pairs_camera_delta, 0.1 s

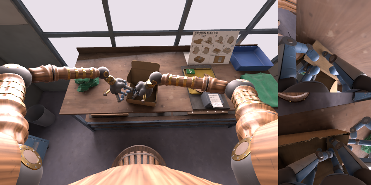R -13 26 979, -42 40 81, -51 -85 16, 0, tips 0 27 160, 32 5 190, -1 34 189, -32 3 189. L -106 17 1004, 47 52 72, -87 11 48, 17, tips 0 0 179, 34 0 132, 0 -36 134, -34 0 132. Base. Head -2 59. Camera 910, 0 -52 -86

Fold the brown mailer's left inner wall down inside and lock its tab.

R: position x=-4 y=+2 z=+4 thumb thumb_x=+0 thumb_y=+1 thumb_z=-1 index index_x=+0 index_y=+0 index_z=+0 middle middle_x=+0 middle_y=+1 middle_z=+0 ring ring_x=+0 ring_y=+0 ring_z=+0 | L: position x=+0 y=+6 z=+9 rotation rx=-0.2 ry=-1.1 rz=+0.7 grip=+2 thumb thumb_x=+0 thumb_y=+0 thumb_z=+0 index index_x=+0 index_y=+0 index_z=+0 middle middle_x=-1 middle_y=-1 middle_z=+10 ring ring_x=+0 ring_y=+0 ring_z=+0 | base forward=+0 left=+0 turn_left=+0.0
